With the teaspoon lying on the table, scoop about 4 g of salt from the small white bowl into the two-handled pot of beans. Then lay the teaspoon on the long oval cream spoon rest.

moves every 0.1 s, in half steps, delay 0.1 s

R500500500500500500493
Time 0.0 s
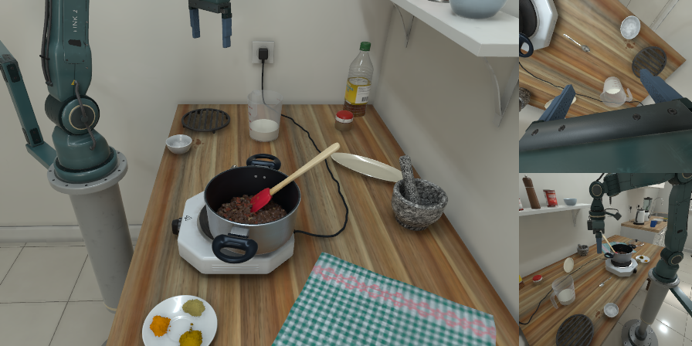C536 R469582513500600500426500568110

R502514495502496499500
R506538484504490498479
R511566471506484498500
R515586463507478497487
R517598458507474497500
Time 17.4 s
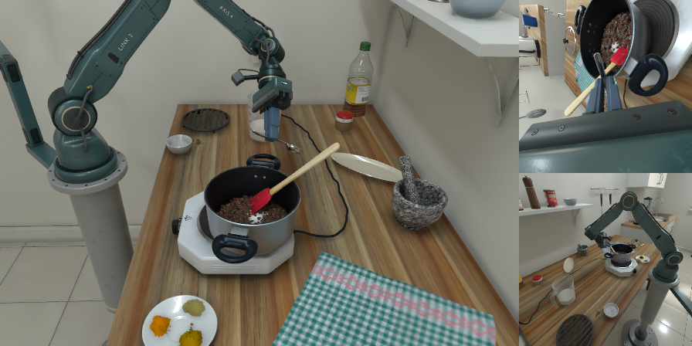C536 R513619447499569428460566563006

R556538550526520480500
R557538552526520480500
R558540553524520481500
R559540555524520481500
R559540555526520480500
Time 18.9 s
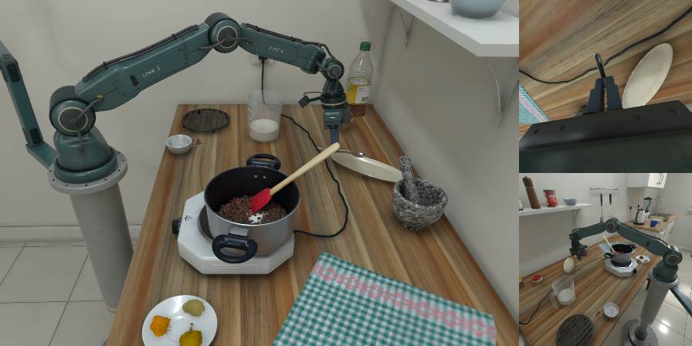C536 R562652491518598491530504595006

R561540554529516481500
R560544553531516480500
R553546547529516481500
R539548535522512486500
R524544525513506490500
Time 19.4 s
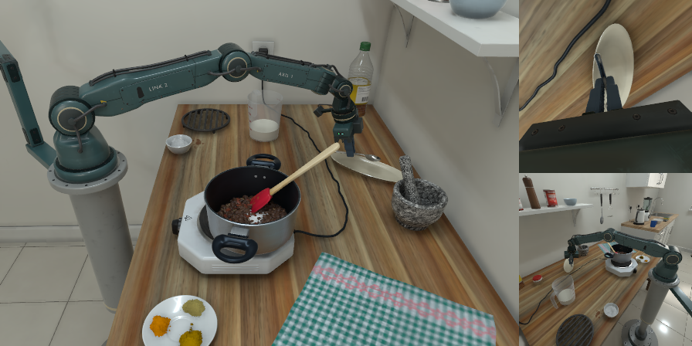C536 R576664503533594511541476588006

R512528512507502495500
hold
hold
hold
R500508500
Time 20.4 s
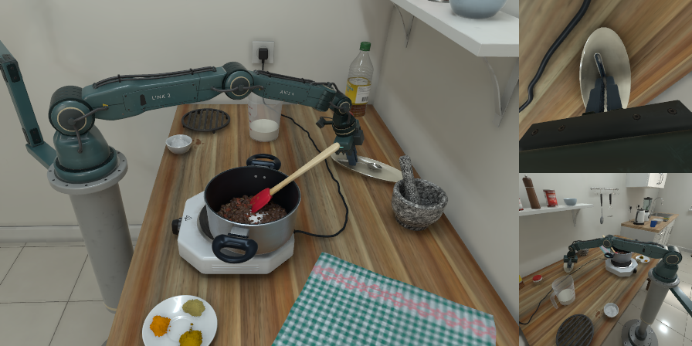C536 R577671505535593513541472587006

hold
hold
R500500500500500500514
hold
hold
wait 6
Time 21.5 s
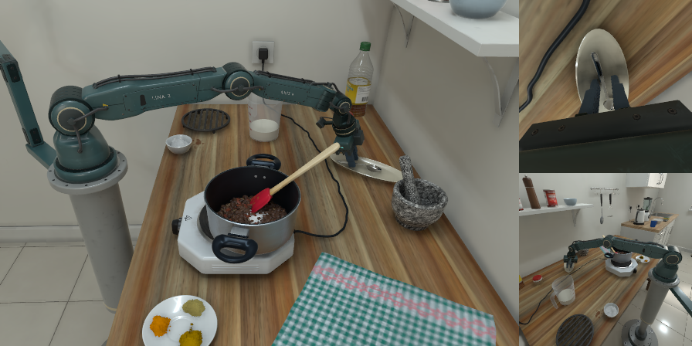C536 R577671505535593513541472587020

hold
R497496499
R495484498
R492462497500500500529
R489440496
R487432495500500500540
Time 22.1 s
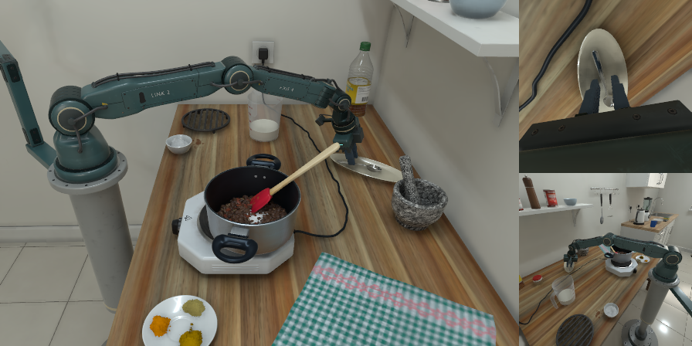C536 R576664504535593513541472587028

R487434495500500500540
R487446495500500500540
R492462497500500500540
R495478498500500500522
hold
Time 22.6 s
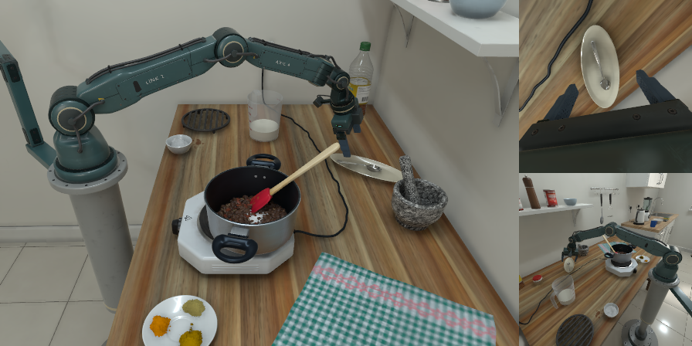C536 R573651503535593513541472587110

R500498500
hold
hold
hold
hold
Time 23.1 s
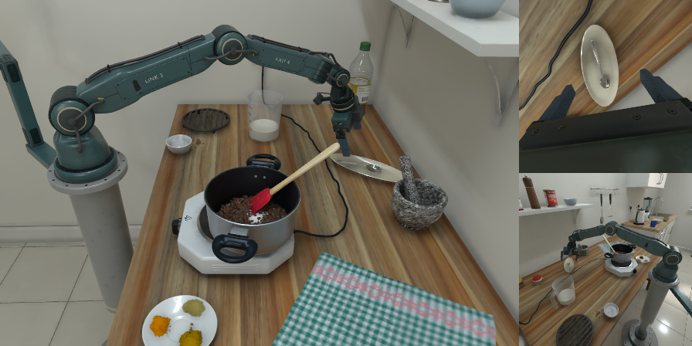C536 R573651503535593513541472587110

hold
hold
hold
hold
hold
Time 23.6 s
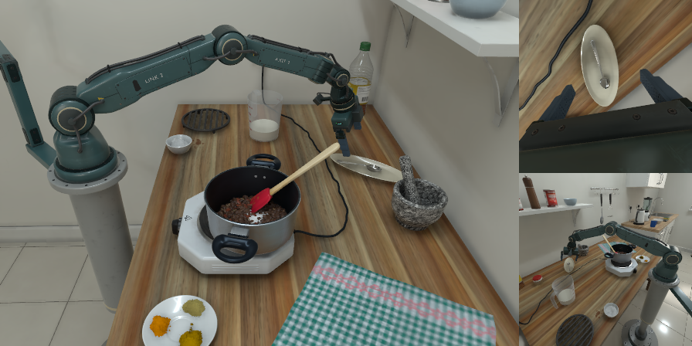C536 R573651503535593513541472587110

done
